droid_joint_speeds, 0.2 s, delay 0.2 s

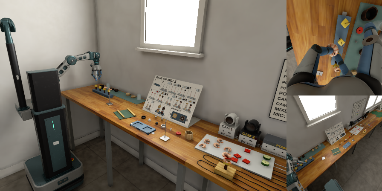R joints 65 31 40 51 -15 90 44, 98 -629 1047, 0 1 -100, -57 -82 -1, 14, tips 0 -17 157, 111 0 148, 0 15 157, -111 0 149. Torso joints 587. Base. Camera -1755 410 1558, 68 -66 -33, -69 -72 2

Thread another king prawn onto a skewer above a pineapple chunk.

[-0.09, 0.12, 0.06, -0.09, -0.13, 0.02, 0.07, 1.00, 0.000, 0.000, 0.000, 0.000, 0.000, 0.000, 0.000, 0.000, 0.000, 0.000, 0.000, 0.000, -0.002, 0.000, 0.000, 0.00]
